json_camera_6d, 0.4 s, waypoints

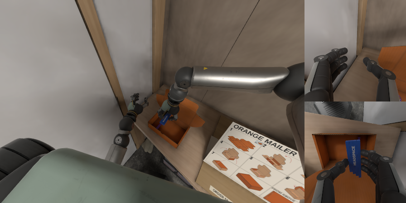R 87 91 619, -10 57 81, -82 -51 26, 27, tips 0 -25 145, 23 21 146, 0 20 147, -23 20 147. L -75 -21 699, 24 -61 76, 96 23 -12, 39, tips 0 29 145, 23 -28 147, 0 -28 147, -23 -28 147. Base. Camera 718, 0 -64 -77
{"right": {"position": [0.087, 0.091, 0.619], "rotation": [-0.565, 0.638, -0.523, -0.819, -0.513, 0.258], "gripper": 0.027, "thumb": [0.000, -0.025, 0.145], "index": [0.023, 0.021, 0.146], "middle": [0.000, 0.020, 0.147], "ring": [-0.023, 0.020, 0.147]}, "left": {"position": [-0.075, -0.021, 0.699], "rotation": [0.102, -0.759, -0.643, 0.965, 0.234, -0.123], "gripper": 0.039, "thumb": [0.000, 0.029, 0.145], "index": [0.023, -0.028, 0.147], "middle": [0.000, -0.028, 0.147], "ring": [-0.023, -0.028, 0.147]}, "base": [0.000, 0.000, 0.000]}

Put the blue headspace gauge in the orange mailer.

{"right": {"position": [0.101, 0.153, 0.712], "rotation": [-0.632, 0.591, -0.502, -0.775, -0.487, 0.403], "gripper": 0.013, "thumb": [0.000, -0.011, 0.140], "index": [0.023, 0.015, 0.145], "middle": [0.000, 0.012, 0.144], "ring": [-0.023, 0.012, 0.144]}, "left": {"position": [-0.076, -0.021, 0.699], "rotation": [0.101, -0.758, -0.644, 0.964, 0.234, -0.124], "gripper": 0.039, "thumb": [0.000, 0.029, 0.145], "index": [0.023, -0.028, 0.146], "middle": [0.000, -0.028, 0.147], "ring": [-0.023, -0.028, 0.147]}, "base": [0.000, 0.000, 0.000]}
